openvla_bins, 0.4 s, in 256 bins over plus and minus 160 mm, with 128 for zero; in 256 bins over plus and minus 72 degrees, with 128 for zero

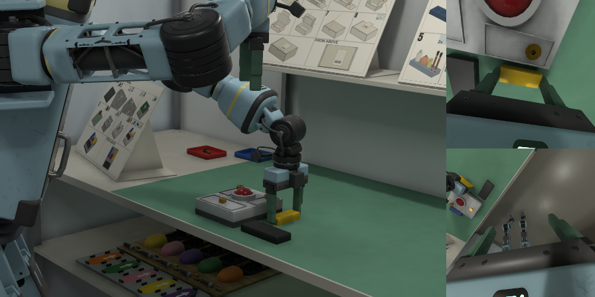R 51 -131 1362, -2 97 24, 13 24 -96, 110. L 150 160 1759, -2 97 25, 74 -15 66, 80. Base. Camera 1362, 2 -97 -23

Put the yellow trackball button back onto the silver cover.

128 128 128 128 128 128 255 128 118 126 128 128 128 166 128 128 128
